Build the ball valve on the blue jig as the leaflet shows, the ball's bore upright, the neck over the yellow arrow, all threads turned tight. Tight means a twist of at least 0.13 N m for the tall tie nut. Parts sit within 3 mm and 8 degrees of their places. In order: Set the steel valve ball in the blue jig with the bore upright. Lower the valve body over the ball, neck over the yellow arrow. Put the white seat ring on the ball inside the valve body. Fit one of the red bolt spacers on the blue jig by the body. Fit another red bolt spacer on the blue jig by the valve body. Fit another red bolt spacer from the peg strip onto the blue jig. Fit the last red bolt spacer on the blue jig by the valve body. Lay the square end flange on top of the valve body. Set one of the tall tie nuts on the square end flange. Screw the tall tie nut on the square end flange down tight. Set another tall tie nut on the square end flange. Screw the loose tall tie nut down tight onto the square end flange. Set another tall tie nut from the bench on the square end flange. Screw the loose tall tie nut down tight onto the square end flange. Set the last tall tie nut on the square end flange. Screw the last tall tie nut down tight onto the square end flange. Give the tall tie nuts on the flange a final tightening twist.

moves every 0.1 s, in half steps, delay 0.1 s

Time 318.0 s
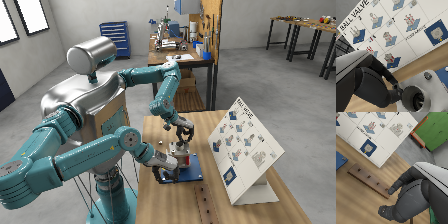C530 R492634370500600500600500495016t515525624i515569625m506543574e404590335 L513645437500600500405500469004t516467624i517440625m506457569e500585500

L502500499500534500500m500500497
L500500500500542500500
L500500500500542500500m500500497
L501500498500528500500
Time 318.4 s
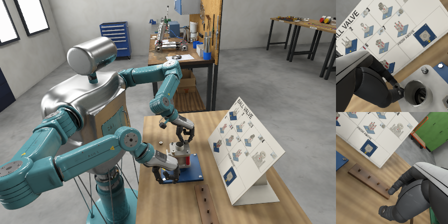C530 R492634370500600500600500495016t515525624i515569625m506543574e404590335 L513645437500600500400500492003t520467624i516440625m506456566e501584505

Lt497470487m500499498
hold
hold
L501500496500512500500t495470486i506531484m500499499
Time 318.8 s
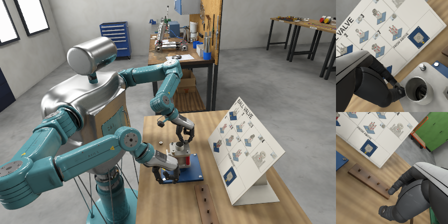C530 R492634370500600500600500495016t515525624i515569625m506543574e404590335 L513645438500600501400500500004t521467624i516440625m506456563e502584508

L501500496500522500500
L501500496500518500500
hold
L501500496498504501500t494470486
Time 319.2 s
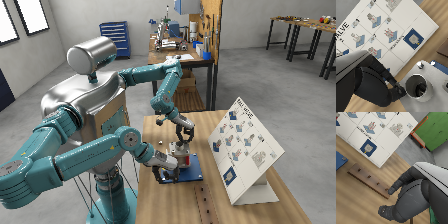C530 R492634370500600500600500495016t515525624i515569625m506543574e404590335 L513645437500600501400500509004t521467624i516440625m506455562e503584510

hold
hold
L499500496500514500500t493470486
L499500496500526500500
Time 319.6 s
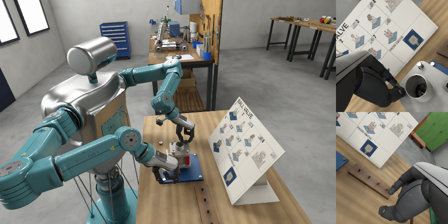C530 R492634370500600500600500495016t515525624i515569625m506543574e404590335 L513645437500600501401500511004t521467624i516440625m506455562e503584511

L499502498500522500500e501492520
hold
hold
hold
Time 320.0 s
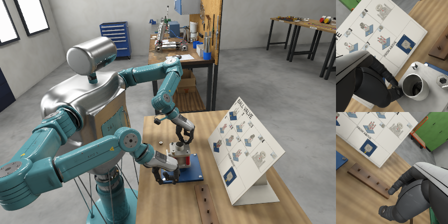C530 R492634370500600500600500495016t515525624i515569625m506543574e404590335 L513645436501600500403501523001t517464623i517443624m506455562e503583513

hold
L503494512502498501500
L503488512
L503482510
L503472510
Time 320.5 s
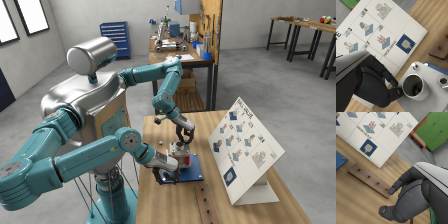C530 R492634370500600500600500495016t515525624i515569625m506543574e404590335 L513645436500600500403500523001t517464623i517443625m506455562e503583513

L504466513t502474488i505528485
L502468514501502502500t502482491i504523487
L501480504501514502500t503491496i502514493m500500502
L501494498500528500500t501506502i500497500m500502507
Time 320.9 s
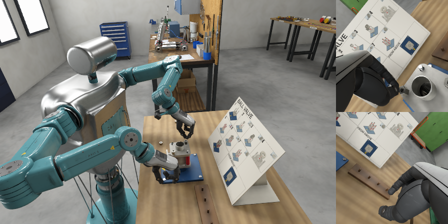C530 R492634370500600500600500495016t515525624i515569625m506543574e404590335 L513639438500600501403499523000t515456620i517448623m506455562e502580515

L501500502500546500500t500517504i499485503m500501507
L502500508500558500500t499518504i498484503m500501509
L502500506500554500500t499513502
L501500502498540501500i499495500
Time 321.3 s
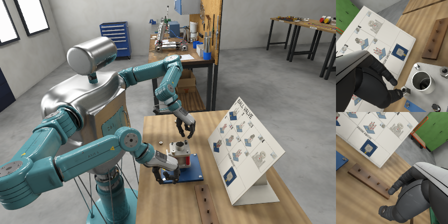C530 R492634370500600500600500495016t515525624i515569625m506543574e404590335 L514638438500600501414499551008t516470624i516436625m507456570e503582523

L500500500498520501500e499498519
L501500502500506500500
hold
hold
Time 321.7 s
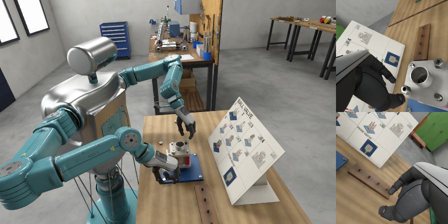C530 R492634370500600500600500495016t515525624i515569625m506543574e404590335 L514638438500600500425500566016t515475624i515431625m507457574e503583527

hold
L500500500500492500500
L499502498500484500500
L499502498500478500500
L499504498500476500500
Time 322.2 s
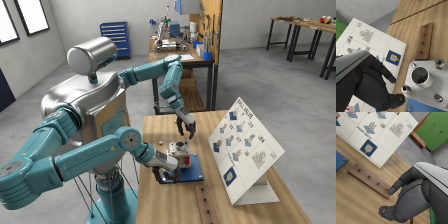C530 R492634370500600500600500495016t515525624i515569625m506543574e404590335 L514638438500600501422499562016t515475624i515431625m507457574e503582526

L500504500500476500500
L499504498500476500500
L499502498500476500500
L499502498500476500500
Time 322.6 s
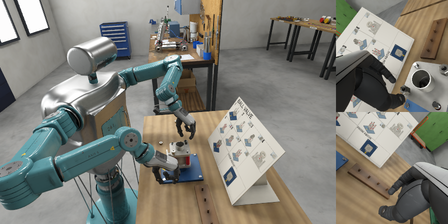C530 R492634370500600500600500495016t515525624i515569625m506543574e404590335 L514639438499600500412499547016t515475624i515431625m507457574e503582522

L500502500500476500500
L500504500500476500500
L499504498500476500500
L499502498500476500500
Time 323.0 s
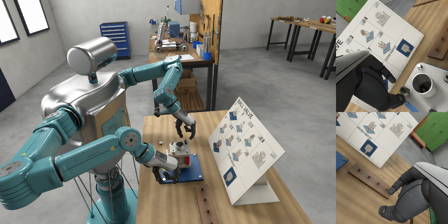C530 R492634370500600500600500495016t515525624i515569625m506543574e404590335 L514639438499600500405499531016t515475624i515431625m507457574e503582518

L498502499502476499500
L500504500502476499500e494492472
L499504498500476500500
L499502498500476500500
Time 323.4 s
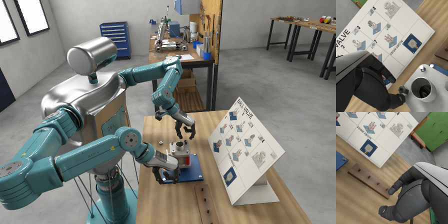C530 R492634370500600500600500495016t515525624i515569625m506543574e404590335 L513640437499600501401499513016t515475624i515431625m507457574e502581512

L500502500500476500500
L499502498499476498500
L499502498500476500500
L499504498500478500500
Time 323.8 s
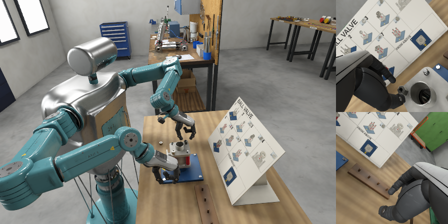C530 R492634370500600500600500495016t515525624i515569625m506543574e404590335 L514641437500600500400500495016t515475624i515431625m507457574e501582507

L500506500500478500500
L500508500500480500500
L499516498500488500500
L500522500
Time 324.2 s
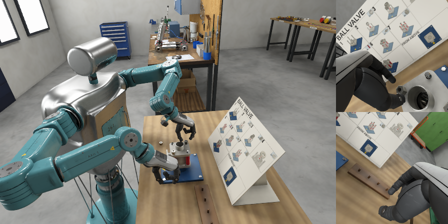C530 R492634370500600500600500495016t515525624i515569625m506543574e404590335 L513642437499600500402499479016t515475624i515431625m507457574e501583503

L500516500
hold
hold
hold
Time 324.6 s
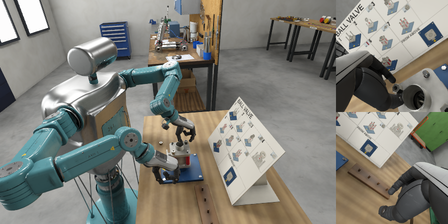C530 R492634370500600500600500495016t515525624i515569625m506543574e404590335 L513645437500600500403500478016t515475624i515431625m507457574e501585502

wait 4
L502500499t500495500i500505500
hold
Li500505500
Lt500496500i500505500
Lt500501500i500501500
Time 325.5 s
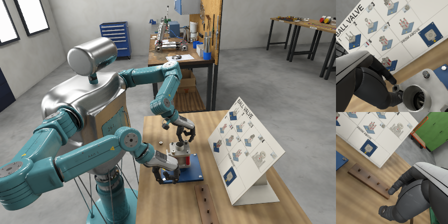C530 R492634370500600500600500495016t515525624i515569625m506543574e404590335 L514645437500600500403500478010t515471624i515436625m507457574e501585502

Lt501492498i502508498m500500499
Lt502484495i503515494m500500497
Lt502480494i503519493
Lt502480493i503519493m500500497
L500500500t502477491i504521491m500500497
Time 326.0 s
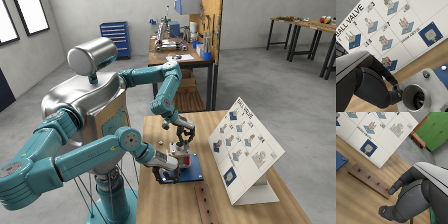C530 R492634370500600500600500495016t515525624i515569625m506543574e404590335 L514645437500600500403500478004t516468624i516440624m507456571e501585502

Lt502471488i505527487m500500497
Lt502470487i502529486m500500497
L501500504502508499500t504470487m500500497
L500500508502526499500t506471487m500500497
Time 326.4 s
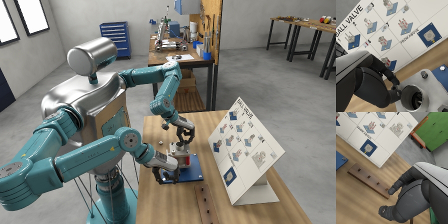C530 R492634370500600500600500495016t515525624i515569625m506543574e404590335 L513645436500600499402500478000t514465623i519444624m507456568e501585502

L499500511502540499500m500500497e508492537
L501500510502544499500e508490543
L500500508501536502500e506494536
Lt501472487m500499498
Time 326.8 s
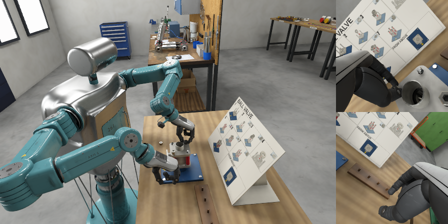C530 R492634370500600500600500495016t515525624i515569625m506543574e404591335 L514645436500600500400500502000t519464623i517444624m507456564e502584508

hold
L500500508502500499500
Lt498474487i505526486
hold
L500494506
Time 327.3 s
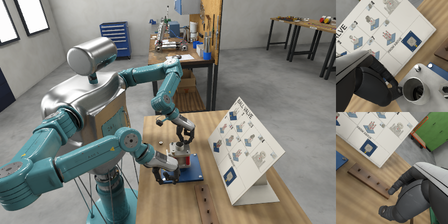C530 R492634370500600500600500495016t515525624i515569625m506543574e404590335 L513645436500600500401500511000t520463623i517443624m507455562e502583510

L502488506
L502480506
L502472506t497475488i505526486
L499472511t498479490i505523487
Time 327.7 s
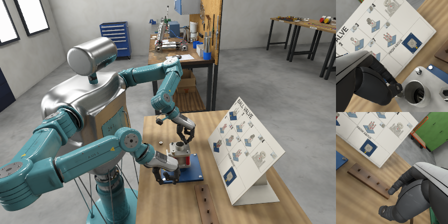C530 R492634370500600500600500495016t515525624i515569625m506543574e404590335 L514642435500600500401500510000t521455620i517448623m507455562e502583510

L499472502500502500500t498482492i504522488
L499482498500510500500t497490496i503514493m500500502
L500494500500522500500t495507502i500497500m500501505
L501500502500538500500t495519504i498485503m499501510
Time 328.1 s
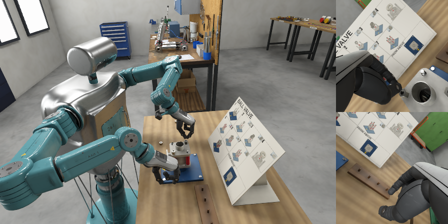C530 R492634370500600500600500495016t515525624i515569625m506543574e404590335 L513638436500600500401500513000t521455621i518447623m507455563e502580511

L501502502500552500500t495518503i497485502m499499508
L501500502500560500500i497488502m500500506e505504557
L501500502500558500500m500500502
L501498502500546500500m500500501
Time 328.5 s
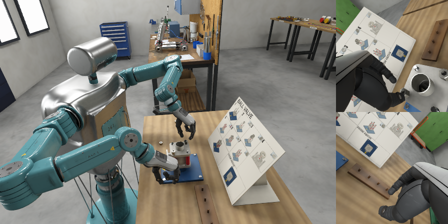C530 R492634370500600500600500495016t515525624i515569625m506543574e404590335 L514638436500600500411500546014t516473624i516433625m506456572e503581520

L500500500501532502500m500500501
L500500500499516502500
L500500500498504501500
hold
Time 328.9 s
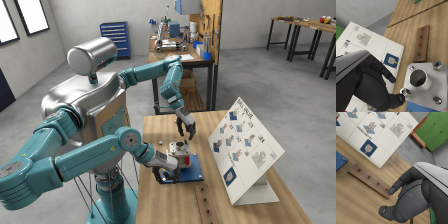C530 R492634370500600500600500495016t515525624i515569625m506543574e404590335 L514638437499600500426500567016t515475624i515431626m506456574e504583526

hold
L500502500502492499500
L500502500502482499500
L500502500500478500500
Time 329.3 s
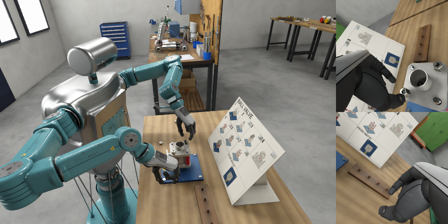C530 R492634370500600500600500495016t515525624i515569625m506543574e404590335 L514638437500600501423500564016t515475624i515431626m506456574e504583526

L500502500500476500500
L498504501500476500500
L500504500500476500500
L500504500500476500500
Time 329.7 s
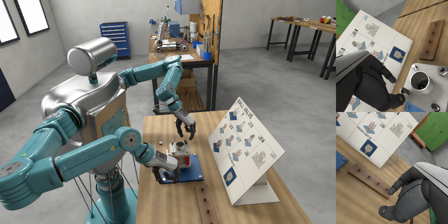C530 R492634370500600500600500495016t515525624i515569625m506543574e404590335 L514639437500600500414500551016t515475624i515431626m506456574e503583522

L500502500500474500500e496488478
L500502500500474500500
L500502500502476499500
L498506501502476499500
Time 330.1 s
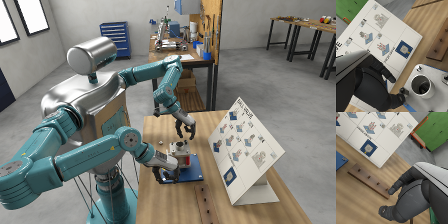C530 R492634370500600500600500495016t515525624i515569625m506543574e404590335 L513639437500600500405500532016t515475624i515431626m506456574e503581517

L500504500500476500500
L500502500500476500500
L500502500500476500500
L500504500499476498500
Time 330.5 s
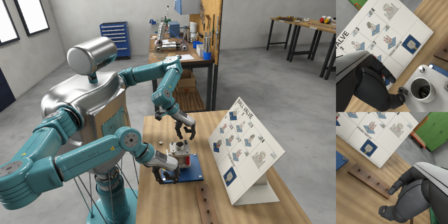C530 R492634370500600500600500495016t515525624i515569625m506543574e404590335 L513640437499600501401499515016t515475624i515431626m506456574e502581513

L500504500499476498500
L500502500500476500500
L498502501500476500500
L498504501502476499500
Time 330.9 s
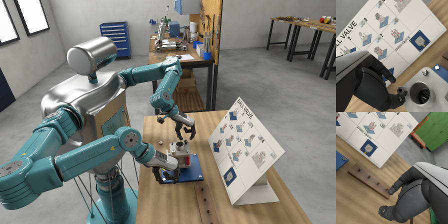C530 R492634370500600500600500495016t515525624i515569625m506543574e404590335 L513640437500600500400500497016t515475624i515431626m506456574e502582508

L500506500502476499500
L500506500500478500500
L500508500500480500500e495500483
L500514500500488500500
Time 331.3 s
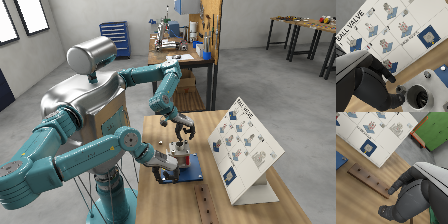C530 R492634370500600500600500495016t515525624i515569625m506543574e404590335 L513642437500600501402500482016t515475624i515431626m506456574e501583504

L500520500
L500516500
L500506500500500500500
hold
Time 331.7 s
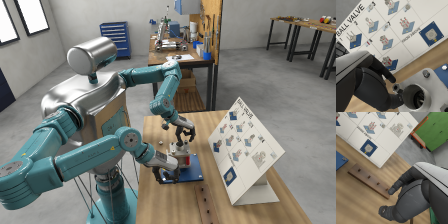C530 R492634370500600500600500495016t515525624i515569625m506543574e404590335 L513645437500600501403500477016t515475624i515431626m506456574e501584502

hold
Lt500496501i500506500
hold
Lt500496500i500506500
Lt500497500
